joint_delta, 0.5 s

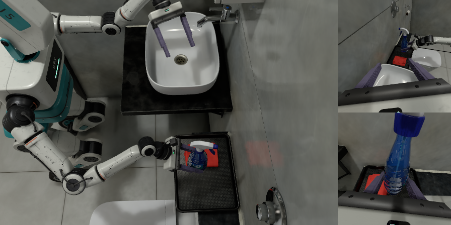R joints 49 42 -40 84 -151 57 35, 723 -353 760, 81 -7 -59, -9 -100 0, 70. L joints 85 -1 -6 56 50 -101 147, 656 20 1047, 35 -71 -62, -90 -44 0, 100. Torso joints 172. Camera 601 -725 1912, 0 47 -88, 100 -3 -2

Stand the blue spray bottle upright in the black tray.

R500449496283480355465492 L499500500502500499501500
